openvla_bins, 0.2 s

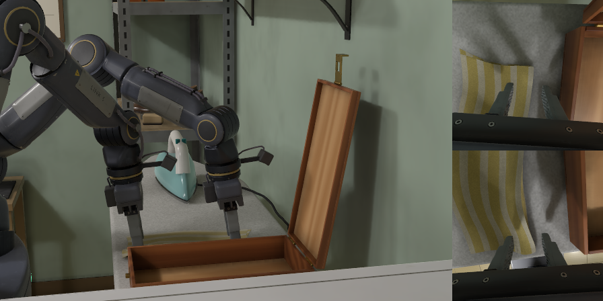R -174 173 1267, 14 96 24, 12 22 -97, 44. L 15 167 1289, 14 96 24, 12 22 -97, 44. Base. Camera 1371, -1 -97 -23

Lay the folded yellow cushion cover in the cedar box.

128 140 131 128 128 128 102 128 140 131 128 128 128 103 128 128 128
